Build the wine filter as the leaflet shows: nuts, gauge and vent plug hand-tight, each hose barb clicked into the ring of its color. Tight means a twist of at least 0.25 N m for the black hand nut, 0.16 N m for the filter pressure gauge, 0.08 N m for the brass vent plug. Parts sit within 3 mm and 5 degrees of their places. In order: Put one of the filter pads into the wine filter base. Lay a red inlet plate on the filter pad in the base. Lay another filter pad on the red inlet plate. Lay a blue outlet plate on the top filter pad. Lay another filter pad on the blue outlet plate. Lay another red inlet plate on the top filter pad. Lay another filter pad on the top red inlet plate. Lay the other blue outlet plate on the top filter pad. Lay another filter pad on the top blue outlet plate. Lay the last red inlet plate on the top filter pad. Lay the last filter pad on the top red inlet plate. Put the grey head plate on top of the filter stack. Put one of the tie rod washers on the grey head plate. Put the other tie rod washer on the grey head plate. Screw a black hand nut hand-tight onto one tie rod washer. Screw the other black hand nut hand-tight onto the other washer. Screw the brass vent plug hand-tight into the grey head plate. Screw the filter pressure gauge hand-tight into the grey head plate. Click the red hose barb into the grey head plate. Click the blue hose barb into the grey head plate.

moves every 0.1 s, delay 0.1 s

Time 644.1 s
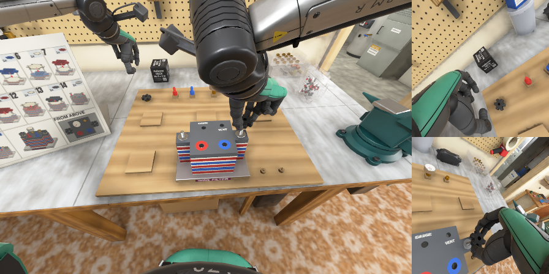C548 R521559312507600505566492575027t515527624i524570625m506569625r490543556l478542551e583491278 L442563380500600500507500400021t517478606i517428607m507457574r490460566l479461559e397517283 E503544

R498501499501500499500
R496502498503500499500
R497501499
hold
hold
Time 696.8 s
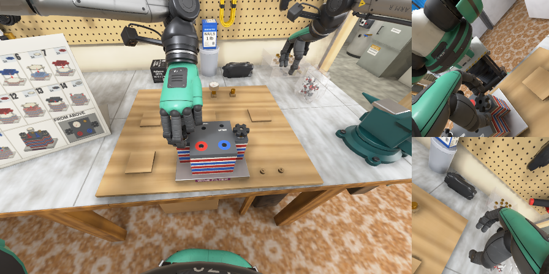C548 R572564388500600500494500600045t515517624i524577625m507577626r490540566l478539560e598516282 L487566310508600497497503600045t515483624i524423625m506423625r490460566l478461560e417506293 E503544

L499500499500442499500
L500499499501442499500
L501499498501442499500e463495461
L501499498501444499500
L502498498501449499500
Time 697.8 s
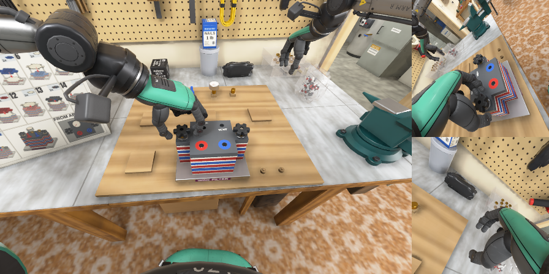C549 R572563387500600500494500600045t515517624i524577625m507577626r490540566l478539560e598516282 L487565310500600508407503464045t515483624i524423625m507423625r490460566l479461559e389502264 E503544

L501499500501460501500e511495513
L500500501501458501500e517498522
L501499502501454500500
L501499502501448500500
L501498501501444501500
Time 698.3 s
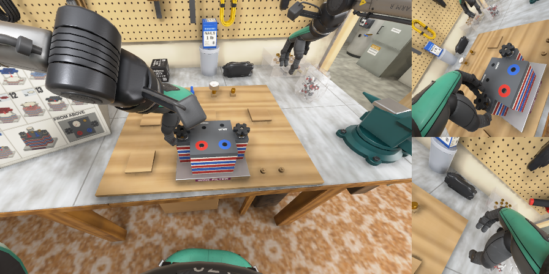C549 R572563387500600500494500600045t515517624i524577625m507577626r490540566l478539560e599516282 L488565309494600505457502410045t515483624i524423625m507423625r490460566l479461559e397496271 E503544

L501499501501442502500e566470521
L501499501500442502500
L500499501500442501500e559487514
L499500500500447501500t500495500i499505500m500505500e550490507
L499499500500456501500t500489500i499511500m500511500
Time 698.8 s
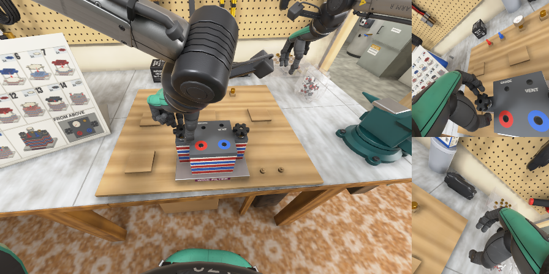C548 R572564388500600500494500600045t515517624i524577625m507577626r490540566l478539560e598516282 L487565310492600497558502418045t515483624i524423625m507423625r490460566l479461559e428484281 E503544

L500499499500471501500t500496500i500502500m500501500
L500499500500487501500t501489498i500503499m499503499r500500498l500499498
Lt502480494i499508497m499508496r500500497l501500497
Lt502479494i499510498m499510497l501500497
L499500499500508500500t501482495i499508498r500500497l501500497
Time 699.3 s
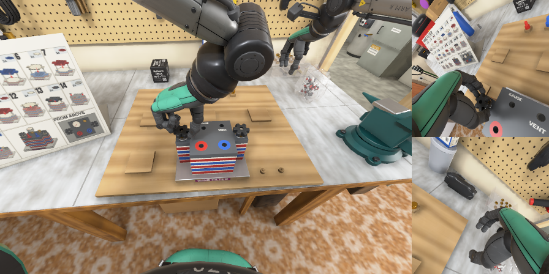C548 R572564388500600500494500600045t515517624i524577625m507577626r490540566l478539560e598516282 L488565310493600494588503452030t515475623i524430625m506429625r490460564l479461558e438483283 E503544

L500500499500521500500t500485497i499509499m500509498r500500497
L500500498499536500500t500484496l500500498e477496491
L500500498499549500500r500499497l500500498
L499501498500556500500t500483496i499509498m500510497l500500498
L499501498500558500500t500480494i498511497m500511496r500499497l500499498e441514485
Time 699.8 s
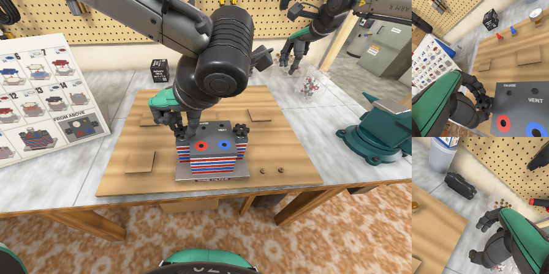C548 R572564388500600500494500600045t515517624i524577625m507577626r490540566l478539560e598516282 L488565310491600497555503417029t516474624i524431625m506430625r490460560l479461554e428482280 E503544

L500501498499558500500t500477493i498512497m500512496
L500501497499558500500t500476492m500513496r500499498l500499499e434534481
L499501497500555499500l500499499
L499501497500550499500r500499499e453538480
L499502498499547499500
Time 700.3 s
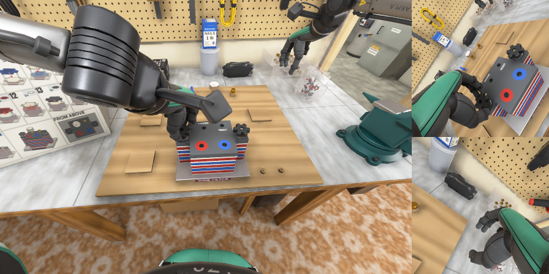C549 R572563388500600500494500600045t515517624i524577625m507577626r490540566l478539560e599516282 L488565310493600507455503411028t515473624i524431625m506430625r490458557l478459552e397496271 E503544

L500502498499544499500
L499501499499542499500e484532499
L499502500499542500500e491536509
L499502500499545500500e497540517
L499502500499547500500e505536523
